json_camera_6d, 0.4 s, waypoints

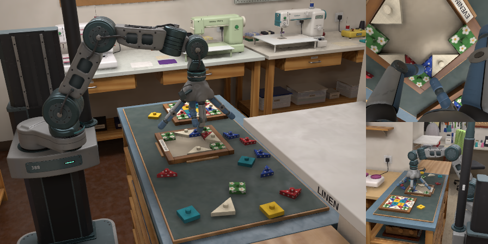R 49 10 1259, 3 92 38, -28 -36 89, 24, tips 0 -21 157, 124 0 138, 0 22 157, -123 0 139. Base. Camera 547, -4 -92 -39
{"arm": {"position": [0.049, 0.010, 1.259], "rotation": [-0.961, 0.135, -0.243, -0.276, -0.360, 0.891], "gripper": 0.024, "thumb": [0.000, -0.021, 0.157], "index": [0.124, 0.000, 0.138], "middle": [0.000, 0.022, 0.157], "ring": [-0.123, 0.000, 0.139]}, "base": [0.000, 0.000, 0.000]}

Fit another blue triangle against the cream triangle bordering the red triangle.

{"arm": {"position": [0.071, -0.008, 1.246], "rotation": [-0.949, 0.150, -0.278, -0.314, -0.354, 0.881], "gripper": 0.029, "thumb": [0.000, -0.025, 0.157], "index": [0.124, 0.000, 0.138], "middle": [0.000, 0.025, 0.157], "ring": [-0.124, 0.000, 0.138]}, "base": [0.000, 0.000, 0.000]}
